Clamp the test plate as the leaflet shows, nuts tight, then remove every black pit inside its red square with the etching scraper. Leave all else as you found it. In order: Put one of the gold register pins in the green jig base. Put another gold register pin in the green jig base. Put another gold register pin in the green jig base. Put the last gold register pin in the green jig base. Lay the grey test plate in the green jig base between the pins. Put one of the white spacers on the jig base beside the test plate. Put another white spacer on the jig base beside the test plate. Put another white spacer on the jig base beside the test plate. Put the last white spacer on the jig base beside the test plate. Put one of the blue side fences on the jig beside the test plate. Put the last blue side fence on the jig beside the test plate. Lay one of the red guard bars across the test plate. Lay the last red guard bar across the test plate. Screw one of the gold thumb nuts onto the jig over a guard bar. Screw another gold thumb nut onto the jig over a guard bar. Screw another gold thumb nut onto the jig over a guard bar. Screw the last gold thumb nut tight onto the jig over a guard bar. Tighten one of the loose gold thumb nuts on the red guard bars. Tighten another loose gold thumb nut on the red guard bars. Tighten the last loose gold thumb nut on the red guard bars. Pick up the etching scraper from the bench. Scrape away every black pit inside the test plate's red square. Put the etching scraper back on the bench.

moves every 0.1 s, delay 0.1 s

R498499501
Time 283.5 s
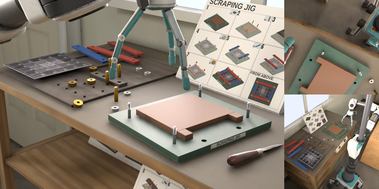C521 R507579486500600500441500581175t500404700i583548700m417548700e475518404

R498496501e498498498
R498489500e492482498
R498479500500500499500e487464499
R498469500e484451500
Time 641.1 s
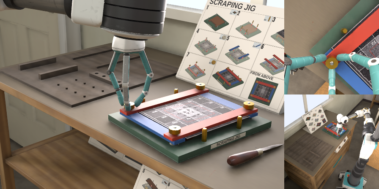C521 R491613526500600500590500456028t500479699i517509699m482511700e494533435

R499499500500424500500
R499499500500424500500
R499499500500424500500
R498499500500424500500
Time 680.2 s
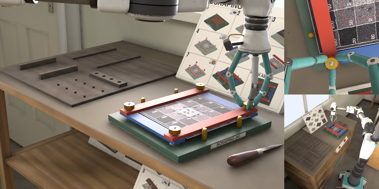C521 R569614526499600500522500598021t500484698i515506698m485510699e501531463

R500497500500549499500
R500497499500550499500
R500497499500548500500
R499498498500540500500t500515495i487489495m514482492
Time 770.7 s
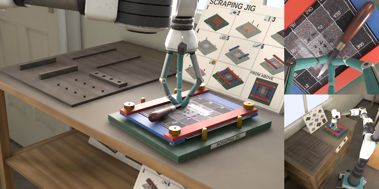C521 R525616532499600498421500562004t500488699i502505698m493505698e498532445

R531503444500557500500
R511502477500521500500
R487502518499478500500e505502515
R464502549499443500500
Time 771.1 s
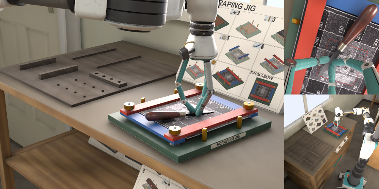C521 R534616519497600499458499591004t500488699i502505698m492504698e496531439

R453502555499435500500
R476502525500471500500
R510502487500517500500
R534503453500555500500
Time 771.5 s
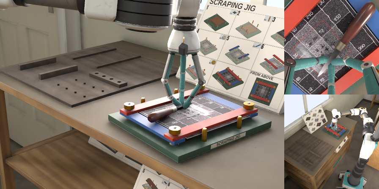C521 R524616533499600497418500558004t500488699i502504698m493504698e498532446

R538503440500564501500
R517502471500529501500
R491502513500483500500
R464502547500445500500e510508531
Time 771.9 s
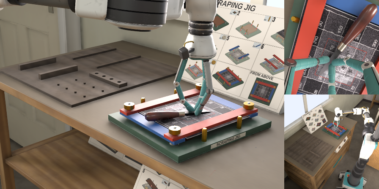C521 R534616520497600499457499590005t500488699i502505698m492504698e496530439

R453502554500436499500
R476502525499471500500
R510502487500517500500
R535502453500555501500
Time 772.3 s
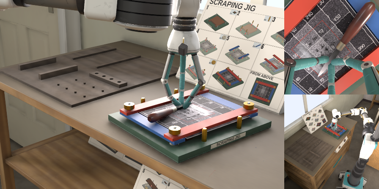C521 R524616532499600497418501557004t500488699i502504698m493504698e498532446

R538503440500565501500
R517502471500529500500
R490502514500483500500
R465502547500445500500e510509532
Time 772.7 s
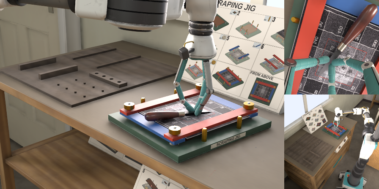C521 R534616520497600499457500590005t500488699i502505698m492504698e496530439

R453502554499436500500e510509534
R476502525499471500500e505502517
R510502488500517500500
R535502453500555500500
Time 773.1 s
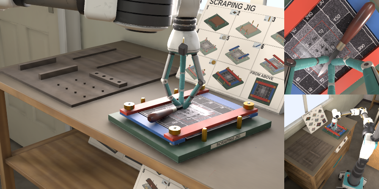C521 R524616532499600497418501558004t500488699i502505698m493504698e498532446

R538503440501564501500
R516502470500529500500
R491502513500483500500
R465502547499445500500
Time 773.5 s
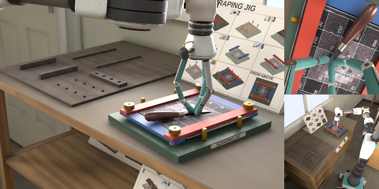C521 R534616519497600499457499590005t500488699i502505698m492504698e496530439

R453502555499436500500
R476502525499471500500
R510502487500517500500
R534502453501555500500
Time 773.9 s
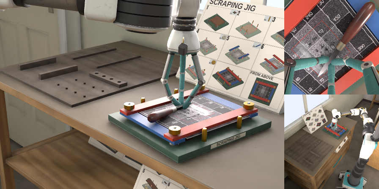C521 R524616532499600497418501558004t500488699i502505698m493504698e498533446

R538502440501564501500
R516502471500529501500
R491502513500483500500e504500511
R464502548499445500500
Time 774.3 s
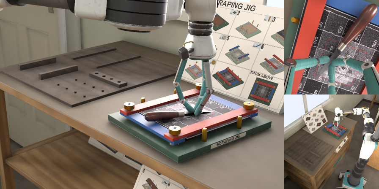C521 R534616519497600499457499590004t500488699i502505698m492504698e496531439

R453502555499435499500
R473502528499467500500
R506502494500510500500
R530502463500545501500
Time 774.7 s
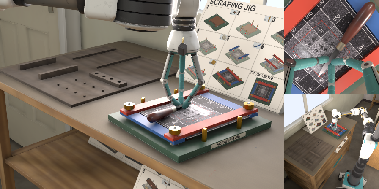C521 R524616533499600497417501556004t500487699i502504698m493504698e498532446

R538502448501557501500
R527502456500545500500
R515502472500527500500
hold
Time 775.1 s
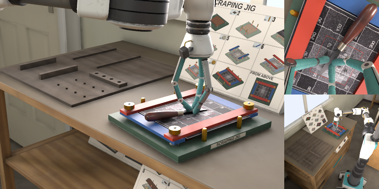C521 R534616520497600499456500590005t500488699i502505698m493505698e496530438

hold
hold
hold
R488502518499480500500
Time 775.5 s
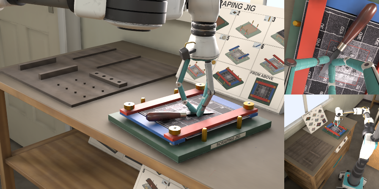C521 R535616519497600499461500592005t500488699i502505698m493505698e495530437

R475502537499459500500
R459502551500442500500
R455502547500443500500
R480502517500478500500
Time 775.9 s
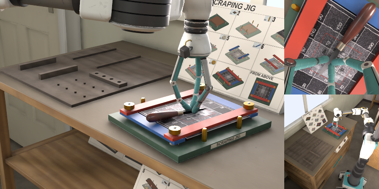C521 R528616529498600498428500569004t500487699i502504698m493504698e498533446

R513502483500521500500
R536503451500557501500
R538503439500565501500
R516502470500530501500
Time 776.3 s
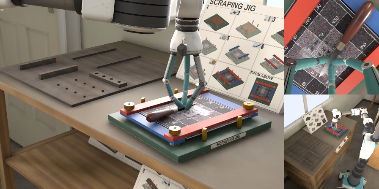C521 R530616525498600498441500581005t500488699i502505698m493505698e496531440

R491502514500483500500e504500511
R464502548500445499500
R453502555499435499500
R476502524499471500500
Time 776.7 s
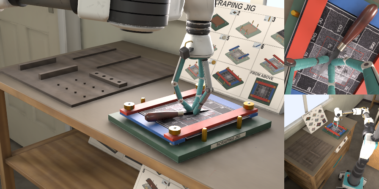C521 R529616528498600498431500573004t500487699i502504698m492504698e498532445

R510502487500517500500
R535502452500555501500
R538503440501564501500
R517502471500529501500
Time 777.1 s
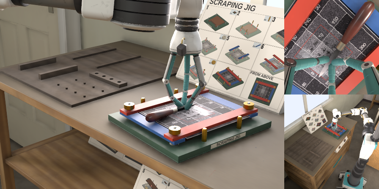C521 R530616525498600498441500581005t500488699i502505698m493505698e496531440

R491502514500483500500
R464502547499445500500
R453502554499436499500e510510534
R475502525499471500500e505504517
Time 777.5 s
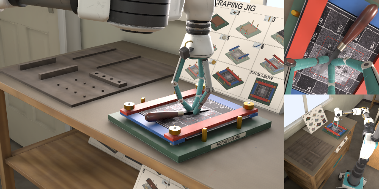C521 R528616527498600498431500572004t500487699i502504698m492504698e498532445

R510502487500517500500e498497493
R535502453501555501500e491491470
R538503439501565501500
R516502470500529500500
